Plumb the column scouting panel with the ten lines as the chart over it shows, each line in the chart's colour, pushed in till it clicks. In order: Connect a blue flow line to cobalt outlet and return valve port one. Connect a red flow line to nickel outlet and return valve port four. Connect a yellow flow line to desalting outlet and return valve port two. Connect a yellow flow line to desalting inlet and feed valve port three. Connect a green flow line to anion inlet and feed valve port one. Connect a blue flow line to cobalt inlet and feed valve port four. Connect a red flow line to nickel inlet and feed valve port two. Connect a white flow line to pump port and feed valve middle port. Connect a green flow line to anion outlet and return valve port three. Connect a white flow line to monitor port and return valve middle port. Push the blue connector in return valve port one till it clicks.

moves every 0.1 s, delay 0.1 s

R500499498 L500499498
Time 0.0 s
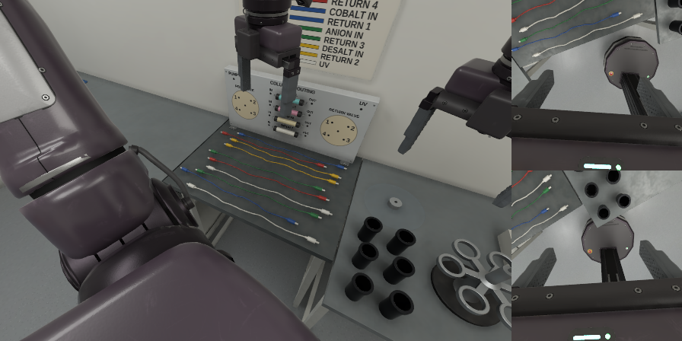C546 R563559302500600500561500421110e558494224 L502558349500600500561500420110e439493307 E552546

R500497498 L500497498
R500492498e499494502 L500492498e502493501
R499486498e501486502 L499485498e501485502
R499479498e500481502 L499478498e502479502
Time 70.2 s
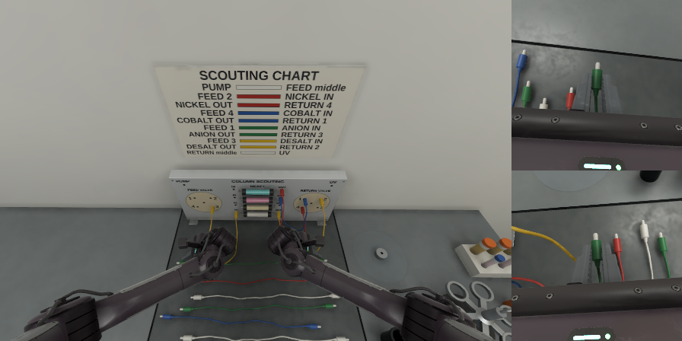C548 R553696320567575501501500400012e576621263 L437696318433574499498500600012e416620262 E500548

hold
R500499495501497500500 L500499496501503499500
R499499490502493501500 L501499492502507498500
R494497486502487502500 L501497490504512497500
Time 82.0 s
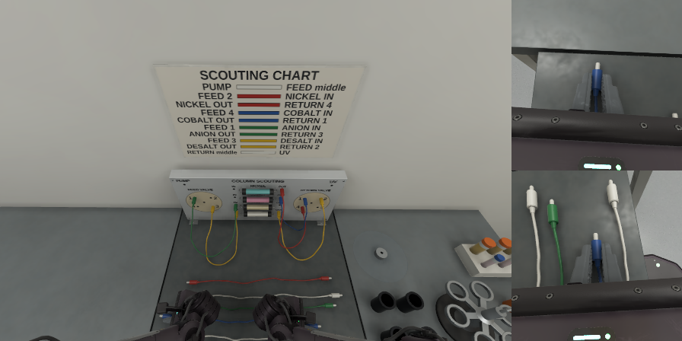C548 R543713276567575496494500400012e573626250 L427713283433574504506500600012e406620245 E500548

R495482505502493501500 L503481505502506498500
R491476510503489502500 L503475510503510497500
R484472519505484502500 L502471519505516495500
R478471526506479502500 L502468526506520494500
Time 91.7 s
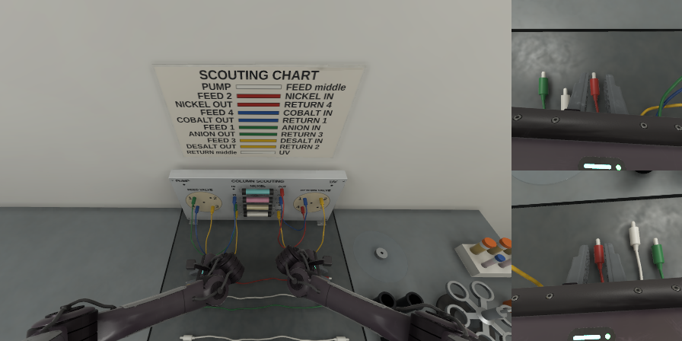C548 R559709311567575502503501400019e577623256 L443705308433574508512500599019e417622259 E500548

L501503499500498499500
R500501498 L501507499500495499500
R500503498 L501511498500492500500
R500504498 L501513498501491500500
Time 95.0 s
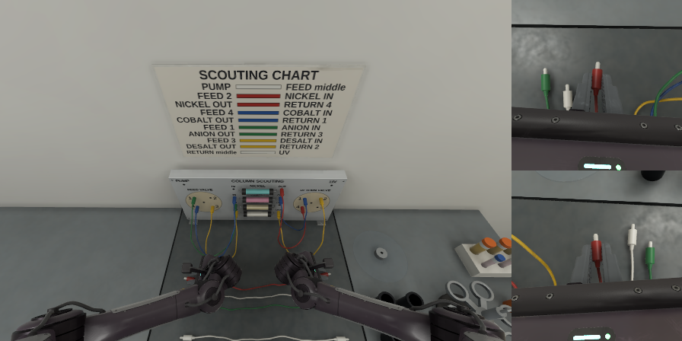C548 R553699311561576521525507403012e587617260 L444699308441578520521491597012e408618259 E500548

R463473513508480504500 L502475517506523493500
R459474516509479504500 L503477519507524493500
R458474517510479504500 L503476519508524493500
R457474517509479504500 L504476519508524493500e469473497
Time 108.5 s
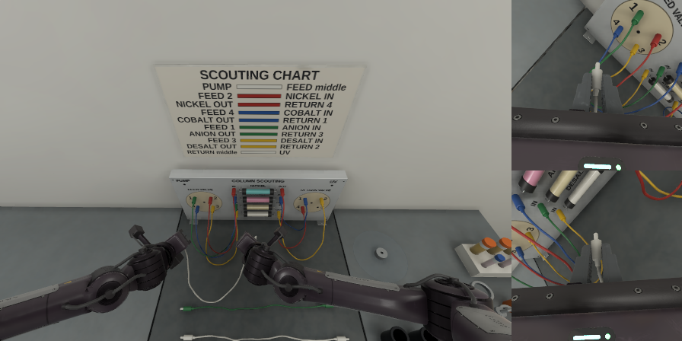C548 R489677332486576564578549460012e581615271 L438666331505573569581457539012e372581246 E500548

R438499523511484507500e464501519 L489469524505518495500
R440500523511485507500e462500516 L490471524505517495500
R444501524510485507500e461498514 L492475524505516495500
R453504526508488506500e462497511 L497483526505515495500
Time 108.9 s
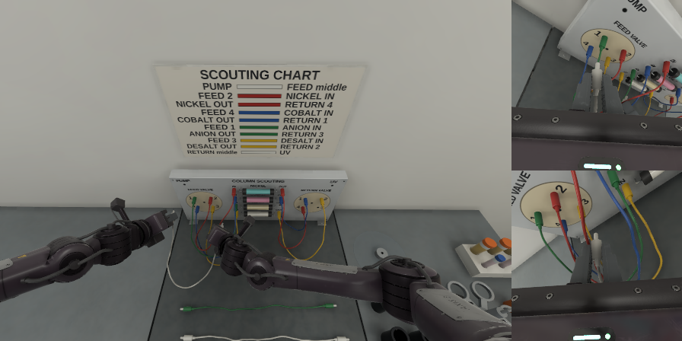C548 R462677342463562569578561487012e565615278 L433654342529566569585449514012e369569244 E500548

R462508527506491506500e462497509 L502492528504512496500
R475510527503494505500 L507501526502508497500
R486509525501497503500 L510505523501505498500
R495507517 L508504516501502499500
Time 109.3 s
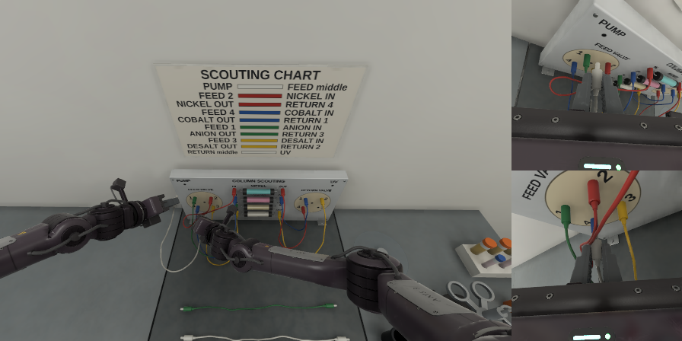C548 R450681354452556568575566499012e551614281 L435653353541562567583444500012e372575249 E500548

R499503509 L504502509
R501500503 L501500503
hold
hold
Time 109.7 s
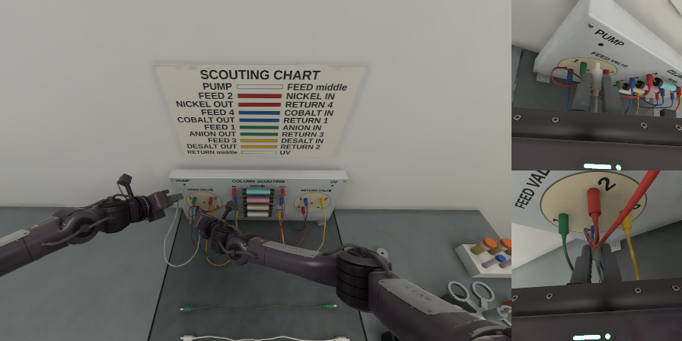C548 R449682357452556568575566499012e549613281 L436654356542561567583444499012e372577251 E500548

R501499500
hold
hold
R502499499 L502499498
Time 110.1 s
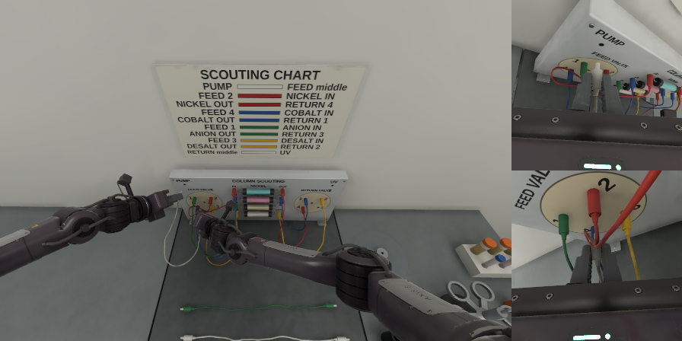C548 R449682357452556568575566499012e548613281 L436654356542561567583444500012e373578251 E500548

L503499498
R502499499
hold
hold
hold
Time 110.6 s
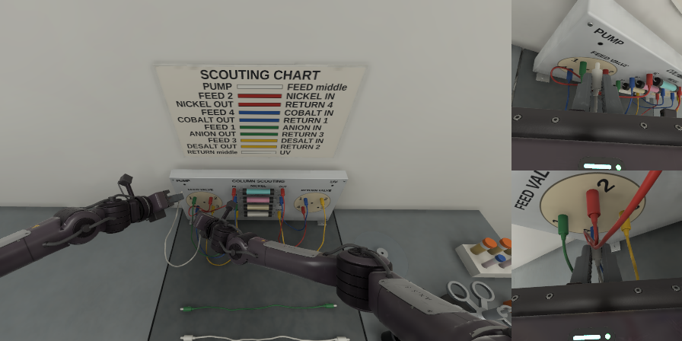C548 R449682357452556568575566499012e549613281 L436654356542561567583444500012e373578251 E500548

R501498505501499501500 L502499505500501500500
R502497510501498501500 L503499511
R502498513 L503499514
R501499513 L502499514
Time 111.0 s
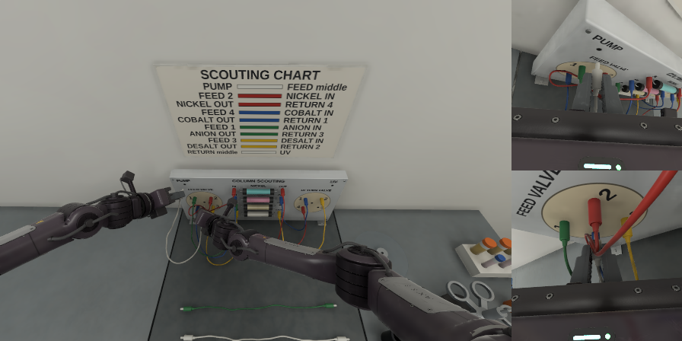C548 R450682361450555567574567501012e548612282 L437654361542561567583444499012e374580254 E500548

R500499510 L501499511500500500500
R501498507 L501499507
R502498506 L500498506
R502498507 L501497505
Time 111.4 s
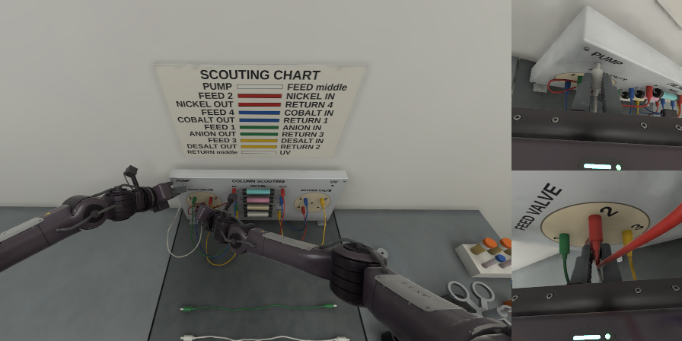C548 R449682364450555567574567501012e546611283 L437654365543562566583444499012e376582256 E500548

R502498509 L501497507
R502498510501501500500 L500497510
R503498512 L500496511502499499500
R503497515 L500496513
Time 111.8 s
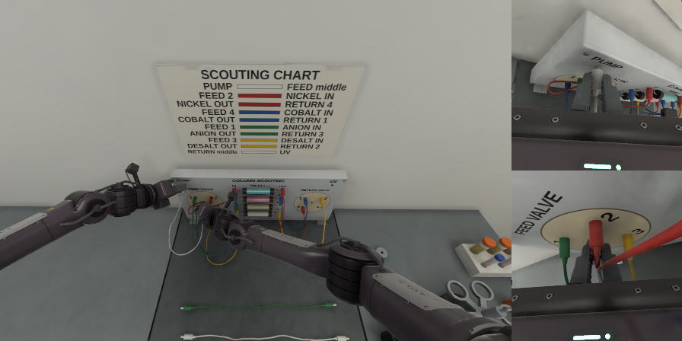C548 R449682367450555567574567501012e544611285 L437654367543562565583444499012e376583259 E500548

R503497517501502500500 L500495516
R504497518 L500495518503498500500
R504497517
R504497515
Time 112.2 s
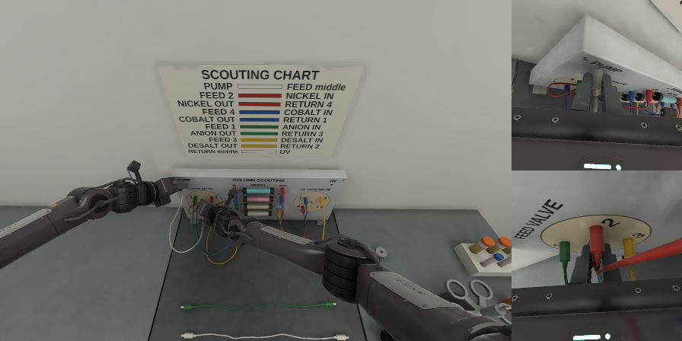C548 R450682370450556566575566500012e542610287 L437654370543563565583444499012e378584262 E500548

R503498510e496496503 L500496510503499500500
R502498506502502501500e499498502 L500497505
R501498503501501500500 L501498502
R501499501 L501498501502499500500
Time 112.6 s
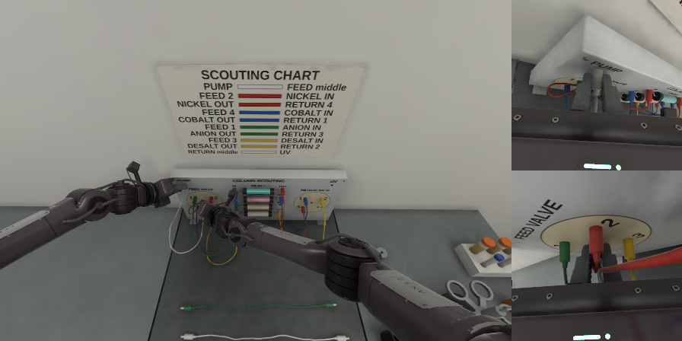C548 R449682367450555566575567501012e544610285 L437654368543562566583444499012e377583259 E500548

R501499501501501500500 L501498501
hold
hold
R501499499500500500500 L501499499500500500500
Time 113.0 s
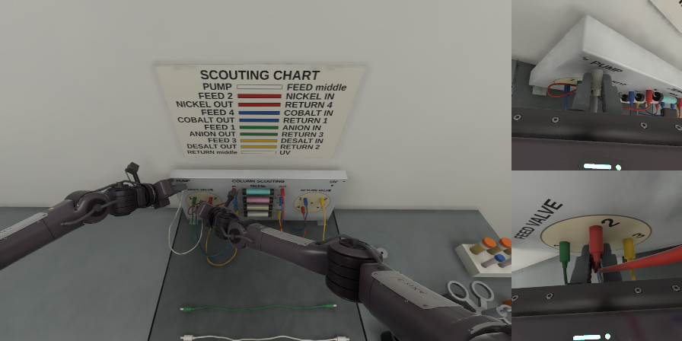C548 R449682367450555567575567501012e544610285 L437654367543562566583444499012e376583258 E500548

hold
hold
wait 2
R501498498
hold
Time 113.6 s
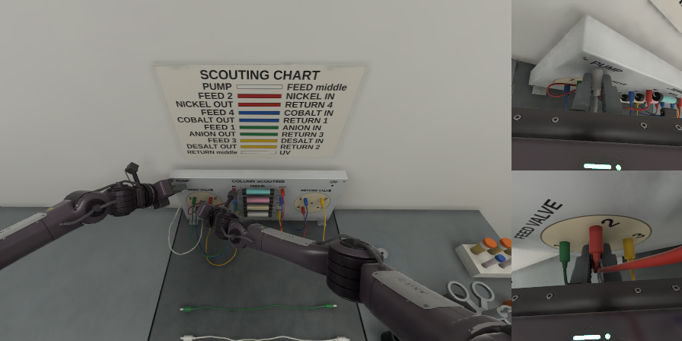C548 R449682366450555567574567501012e544610284 L437654366543562566583444499012e376583257 E500548

hold
R501499498500500500510 L501499498500500500510
R501499498500500500507 L501499498500500500507
hold
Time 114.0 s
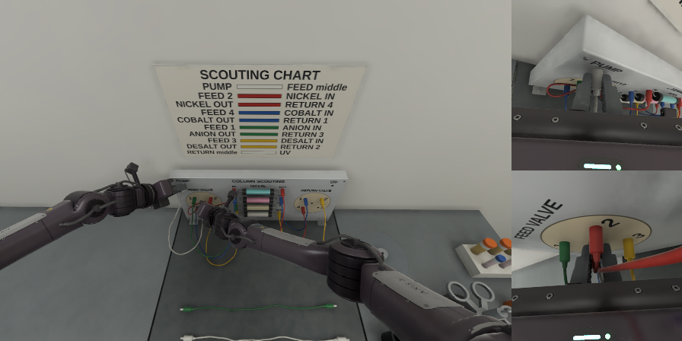C548 R449682366450555567575567501013e544610284 L437654366543562566583444499019e376583257 E500548

hold
R502498499 L500498498
R504496496501501500500 L499495495501500500500
R508493490 L498492490501499500500
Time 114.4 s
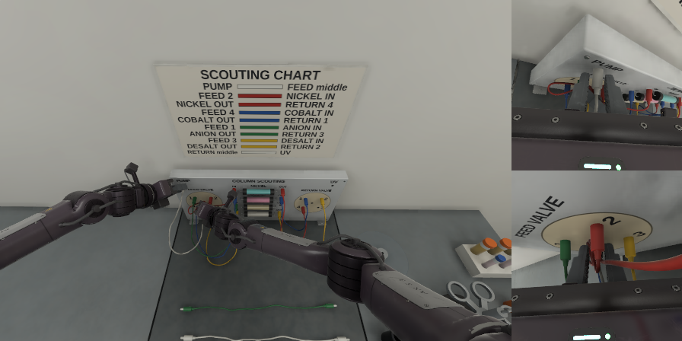C548 R450681365450555567575567501019e546610284 L437654365543562566582443499019e376582256 E500548

R512488479500502500500 L496489480500498501500
R517484468498503498500 L496489471500497501500
R521482459496506496500e533505494 L500494465499495502500
R525482455495510495500e528504493 L506502464497492503500
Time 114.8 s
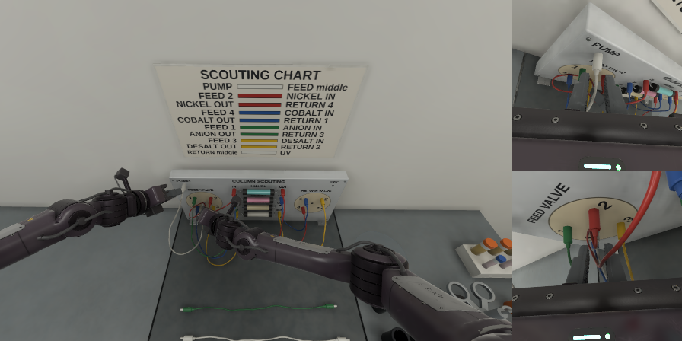C548 R456675353456559568577564494019e560613281 L435650354539563567584445504019e371575248 E500548

R531487455494513493500e523504491 L511513465496488504500
R539493459494515491500e520503491 L515523467495484505500
R547500465494514490500e522500493 L516530468494482507500
R554504470494513491500e525497495 L516534469494481508500
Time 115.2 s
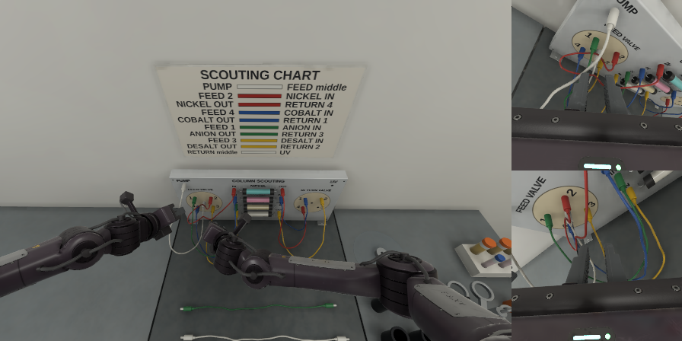C548 R473672335477569569581553473019e571614278 L440660340518570569584453526019e372579248 E500548

R558506472494513491500e526494496 L515536470494481508500
R559507473495513490500 L514537469494480508500
R559508473495513490500 L514536468493479508500
R559509473495514491500 L513535466493480508500
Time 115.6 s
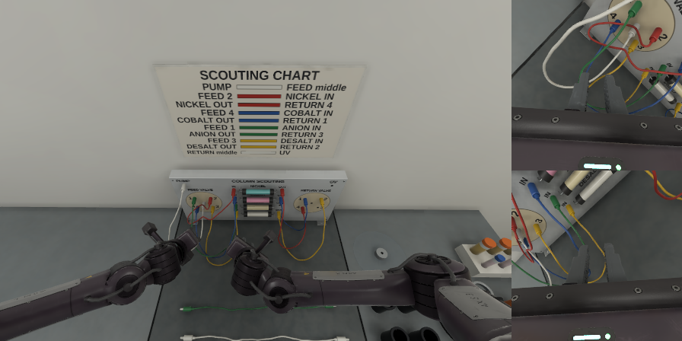C548 R497675323500576565580539454019e582610277 L446676327489578562576466555019e381597251 E500548

R558512472495516491500 L509532466493480509500
R557515472495518491500 L504527465493480508500
R555519471495520492500 L498521464493481507500
R555522471495523492500 L493517463493481507500
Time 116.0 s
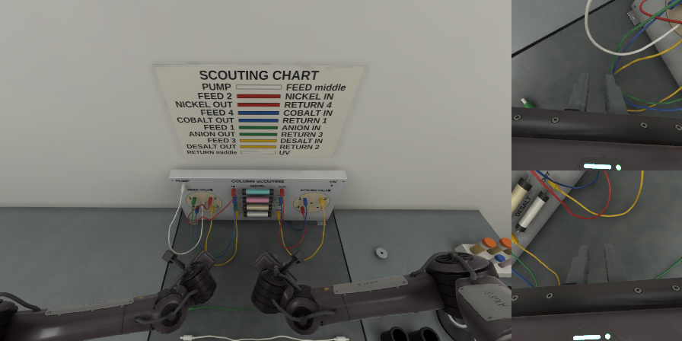C548 R522681311525580555569525432019e589607276 L447689312464581546559482578019e393607260 E500548

R554524469495524492500 L491514462493481507500
R552525469495524492500 L491514462493481507500
R549527471495523492500 L492516465494481507500
R545528474495522492500 L494518471496482507500
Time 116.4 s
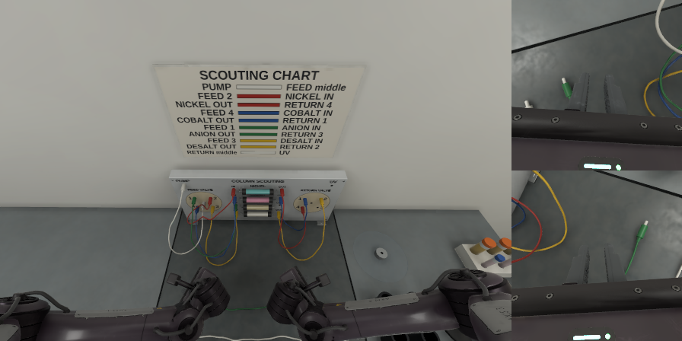C548 R545693298551579534542512410019e593611267 L443696296445580525535495593019e401613260 E500548

R537528479494521493500 L496519479498483506500
R528526484495518494500 L497520485500485505500
R517520489496512495500 L498516491500489504500
R509512494497507497500 L499511495500493503500
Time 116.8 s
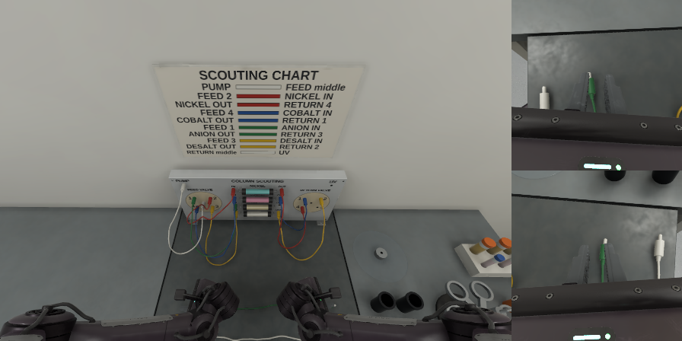C548 R557704291565575513517502402019e589618256 L442704289434575510514499599019e409619257 E500548

R503505497
R501501499500501499500 L500501499
hold
hold
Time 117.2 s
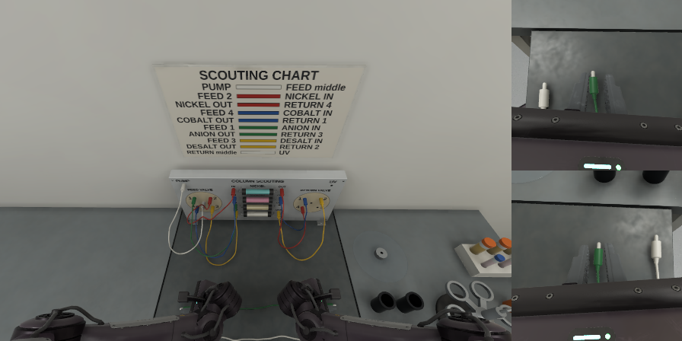C548 R558706290566574510514500401019e588619255 L442705289433574508511499599019e411620256 E500548

hold
hold
R499500499
R498500499 L499499499
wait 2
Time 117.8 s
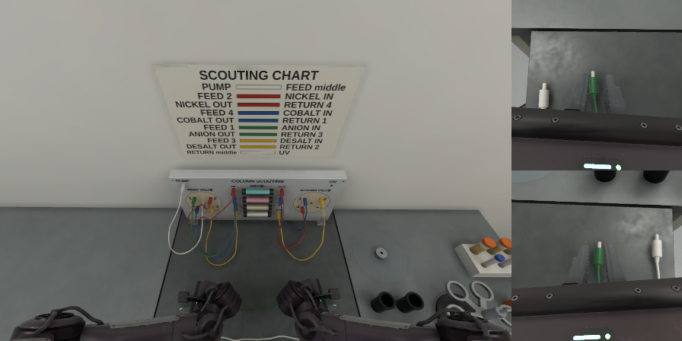C548 R558706290566574510514500401019e587619255 L442705289433574508511499599019e410620256 E500548

L500500499
R500502499500502501500 L500503499500497500500
R500505499500505501500 L501506499500495500500
R500509498500507500500 L501510498499493500500
